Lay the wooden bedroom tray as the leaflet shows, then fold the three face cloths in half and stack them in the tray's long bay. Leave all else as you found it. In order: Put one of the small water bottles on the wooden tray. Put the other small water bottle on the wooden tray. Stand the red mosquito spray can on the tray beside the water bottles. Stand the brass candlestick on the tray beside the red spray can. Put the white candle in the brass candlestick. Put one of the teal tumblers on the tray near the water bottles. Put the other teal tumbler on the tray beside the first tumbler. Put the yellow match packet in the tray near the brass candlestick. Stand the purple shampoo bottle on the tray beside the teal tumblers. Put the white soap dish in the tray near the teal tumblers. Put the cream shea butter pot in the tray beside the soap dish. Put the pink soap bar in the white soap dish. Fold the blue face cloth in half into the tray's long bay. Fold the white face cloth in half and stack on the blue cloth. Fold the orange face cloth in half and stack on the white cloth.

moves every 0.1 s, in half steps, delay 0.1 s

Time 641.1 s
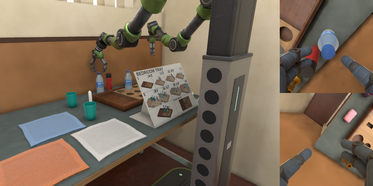C518 R529543669500600500496500400051t500465645i512534647m488534647e570519582 L424567591503600500402503520051t500535645i512467646m488467646e485508513

hold
hold
L502498496
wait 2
L501498494
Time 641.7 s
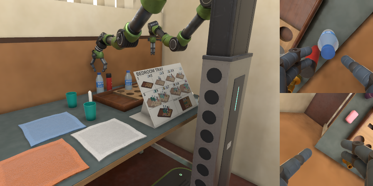C518 R530543670500600500496500400051t500465645i512534647m488534647e570519582 L424567591503600500402503520051t500535645i512467646m488467646e485508513

R501498494 L499498493
hold
hold
R499496496
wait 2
L500510497t500498500i500501500m500501500
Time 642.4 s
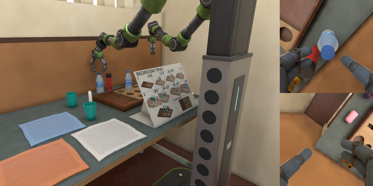C518 R529543669500600500496500400051t500465645i512534647m488534647e570519582 L424567590503600500402503520051t500535645i512467646m488467646e485508513

L499520496t500493499i500505499m500505499
L499526496t500498500i500501500m500501500
L499524496t500492499i500506499m500506499
L501520494t500501501i500500501m500500501
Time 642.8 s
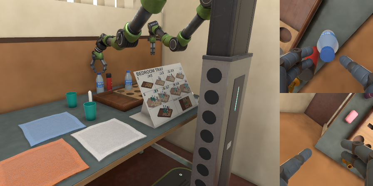C518 R529543669500600500496500400051t500465645i512534647m488534647e570519582 L424570590503600499402503520045t500531645i512469646m488469646e485507513

L502514496
hold
hold
hold
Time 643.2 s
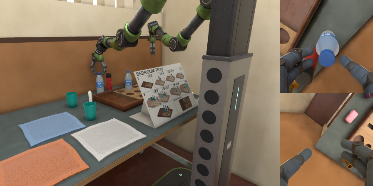C518 R529543669500600500496500400051t500465645i512534647m488534647e570519582 L424573590503600500402503520045t500532646i512469647m488469647e485507513

hold
Lt500495500i500505500m500505500
hold
Lt500495500i500505500m500505500
Lt500495500i500505500m500505500
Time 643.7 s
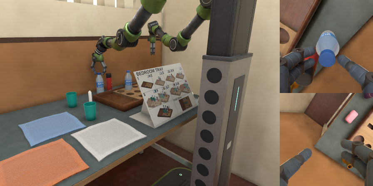C518 R529543669500600500496500400051t500465645i512534647m488534647e570519582 L424573590503600500402503520036t500527646i512474647m488474647e485507513

Lt500495500i500505500m500505500
Lt500495500i500505500m500505500
Lt500495500i500505500m500505500
Lt500501500i500505500m500505500
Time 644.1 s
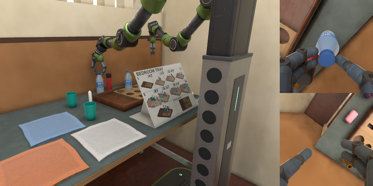C518 R529543669500600500496500400051t500465645i512534647m488534647e570519582 L424573590503600500402503520026t500522646i512479647m488479647e485507513

Lt500501500i500505500m500505500
Lt500502500i500505500m500505500
Li500505500m500505500
Li500502500m500505500
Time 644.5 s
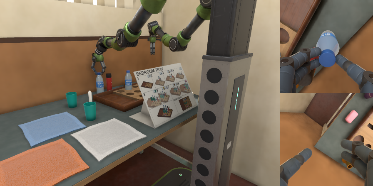C518 R529543669500600500496500400051t500465645i512534647m488534647e570519582 L424573590503600500402503520023t500524646i512484647m488485647e485507513

Li500500499m500505500
Lt500496499i500504499m500502499
Lt500489497i500509497m500506497
L499498496t500487495i500510496m500508496
Lt500488496i500510497
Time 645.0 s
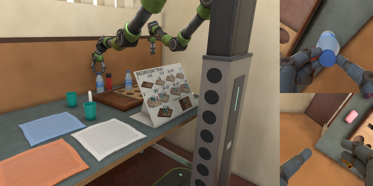C518 R529543669500600500496500400051t500465645i512534647m488534647e570519582 L424573590503600500402503520020t500522645i512485646m488486646e485507513

hold
Li500510497m500509497
Lt500488496i500511496
hold
hold
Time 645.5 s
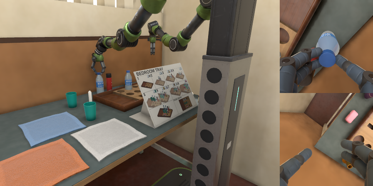C518 R529543669500600500496500400051t500465645i512534647m488534647e570519582 L424573590503600500402503520020t500522645i512485647m488486646e485507513

L502484496t500487496i500512496m500510496
L503468495
L503444495
L505426493t500485495i500513495m500511496
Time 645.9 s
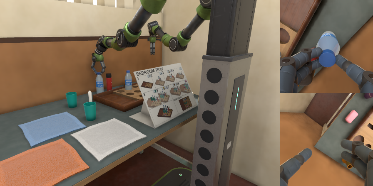C518 R529543669500600500496500400051t500465645i512534647m488534647e570519582 L424571590503600500402503520019t500522645i512485647m488486646e485508513

L508418491i500514494m500512495
R502498496 L515422487
L530436483499492498500
L542452478497484500500
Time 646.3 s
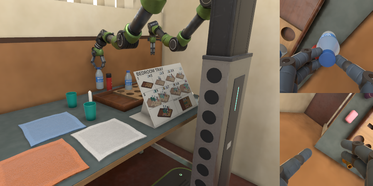C518 R529543669500600500496500400051t500465645i512534647m488534647e570519582 L425560589503600500402503520019t500522645i512485647m488487646e486510512

L557468471497476500500
L567482468497472500500
L577490467499470498500
L579496470499470498500
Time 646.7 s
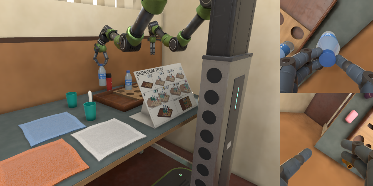C518 R529543669500600500496500400051t500465645i512534647m488534647e570519582 L435555585503600499400503506019t500522645i512485647m488487646e492516509

L582498476500470500500
L582500484498472501500
L585502489500472500500
L584504495499472498500
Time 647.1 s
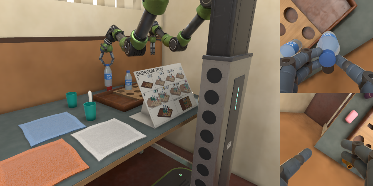C518 R529543669500600500496500400051t500465645i512534647m488534647e570519582 L446555583503600499400503493019t500522645i512485647m488487646e498520508

L582506499499472498500
L579508502500474500500
L571518501500478500500
L561530501500482500500
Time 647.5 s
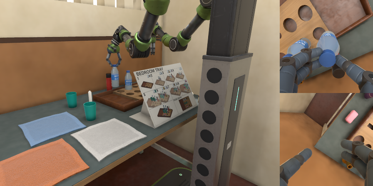C518 R529543669500600500496500400051t500465645i512534647m488534647e570519582 L458557583503600500402503479019t500522645i512485647m488487646e504522508

L544538500
L527536498
L513526497
hold
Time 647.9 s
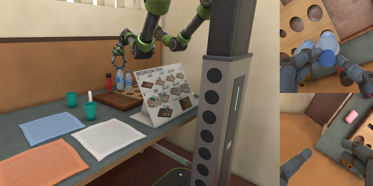C518 R529543669500600500496500400051t500465645i512534647m488534647e570519582 L465562583503600500404503472019t500522645i512485647m488487646e506524507

hold
hold
hold
hold
L500500497
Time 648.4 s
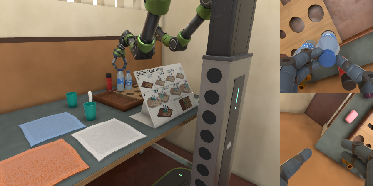C518 R529543669500600500496500400051t500465645i512534647m488534647e570519582 L465564583503600500404503472019t500522645i512485647m488487646e507524507

L500502497
L500506497
L499508496
L499508496
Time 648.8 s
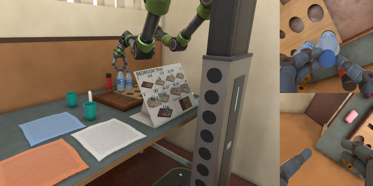C518 R529543669500600500496500400051t500465645i512534647m488534647e570519582 L465565584503600500404503472019t500522645i512485647m488487646e507524507

L499508496
L500508497
L502508496
L502508496
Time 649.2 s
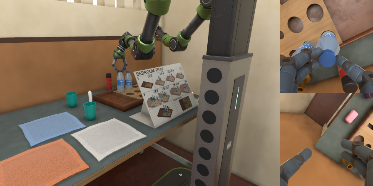C518 R529543669500600500496500400051t500465645i512534647m488534647e570519582 L465567583503600500404503472019t500522645i512485647m488487646e507524507

L502508496
L500508497
L500508497
L500508497
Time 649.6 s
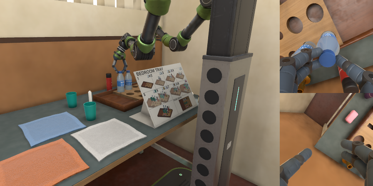C518 R529543669500600500496500400051t500465645i512534647m488534647e570519582 L465569583503600500404503472019t500522645i512485647m488487646e507524506

L500508497
L500508497
L500508497
L500508497
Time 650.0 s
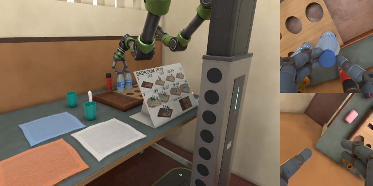C518 R529543669500600500496500400051t500465645i512534647m488534647e570519582 L465571584503600500404503472019t500522645i512485647m488487646e507525506

L499506496
L500496497
hold
L502496496
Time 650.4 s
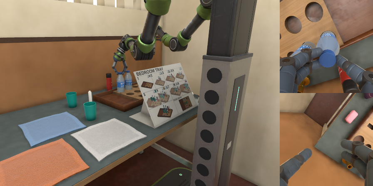C518 R529543669500600500496500400051t500465645i512534647m488534647e570519582 L465571584503600500404503472019t500522645i512485646m488487646e507524506

hold
hold
hold
Lt500489497i500510497m500508497
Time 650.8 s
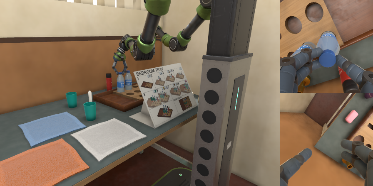C518 R529543669500600500496500400051t500465645i512534647m488534647e570519582 L465571583503600500404503472019t500522645i512485646m488487646e507525506

L499498496t500497499i500503499m500502499
Lt500501500i500499500m500499500
Lt500502500i500498500m500498500
Lt500503500i500497500m500497500
Lt500504500i500495500m500495500
Lt500513500i500484500m500481500
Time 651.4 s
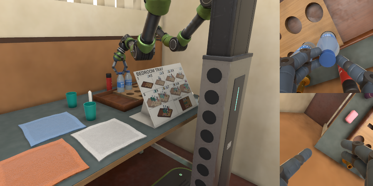C518 R529543669500600500496500400051t500465645i512534647m488534647e570519582 L465571583503600500404503472027t500526645i512482647m488483646e507525506

Li500484499m500478499
Lt500507500i500488500m500484500
Lt500501500m500494500
Li500498500
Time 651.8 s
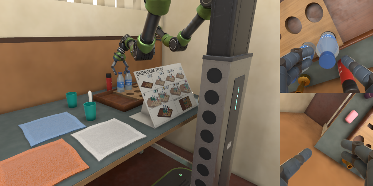C518 R529543669500600500496500400051t500465645i512534647m488534647e570519582 L465571583503600500404503472052t500535645i512466647m488465646e507525506

Lm500502500
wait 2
L500496497
L500488497
L500476497
L500458497
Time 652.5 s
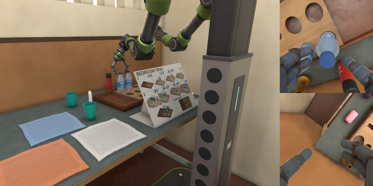C518 R529543669500600500496500400051t500465645i512534647m488534647e570519582 L465570583503600500404503472052t500535645i512466647m488466646e507525506

L500448497
L500456497
hold
hold
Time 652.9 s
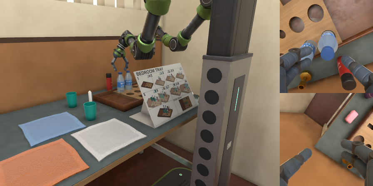C518 R529543669500600500496500400051t500465645i512534647m488534647e570519582 L465563583503600500404503472052t500535645i512466647m488466646e506524507

hold
hold
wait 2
L496482501t500505500i500495500m500495500
L491466508500502500500t500507500i500493500m500493500
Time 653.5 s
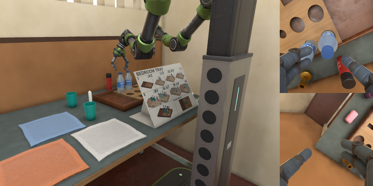C518 R529543669500600500496500400051t500465645i512534647m488534647e570519582 L465562583503600500404503472053t500536645i512466647m488465646e506524507

L475450520500508500500
L459446532500518500500
L445452543500528500500
L434458549501536502500
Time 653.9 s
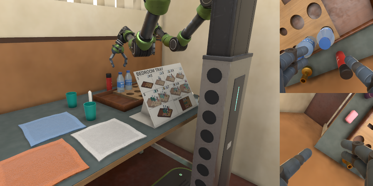C518 R529543669500600500496500400051t500465645i512534647m488534647e570519582 L459555589503600499402503482065t500542645i512460647m488459646e503518512

L428464554501540502500
L427466556501544502500
L426468558503544500500
L427468556503544500500
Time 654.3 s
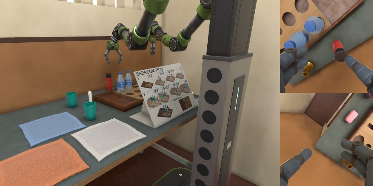C518 R529543669500600500496500400051t500465645i512534647m488534647e570519582 L449550597503600498400503501065t500542645i512460647m488459646e497509518

L439472548504538502500
L450478537504530502500
L468486521
hold
